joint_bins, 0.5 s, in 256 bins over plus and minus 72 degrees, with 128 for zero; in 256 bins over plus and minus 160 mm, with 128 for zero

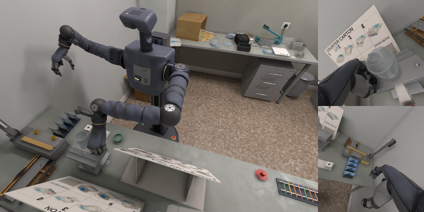R joints 118 103 -73 132 92 -98 37, 329 -420 312, 0 0 -100, 98 -17 0, 68, tips 15 5 124, 24 88 125, 6 88 125, -10 40 66, -22 39 60. L joints 93 19 -93 95 56 -93 97, 584 41 153, 0 0 -100, -93 -36 0, 14, tips 15 -25 125, 15 -66 126, 6 -44 74, -10 -40 66, -21 -39 59. Torso joints 659. Base. Camera 752 461 811, -62 -33 -72, -48 88 0

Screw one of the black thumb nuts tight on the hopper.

128 128 128 128 128 128 128 182 128 128 128 128 128 128 128 128 128 128 128 128 128 128 128 128 128 128 128 128 128 128 0 130 112 124 131 145 122 128 128 126 128 128 126 128 128 126 128 128 128 128
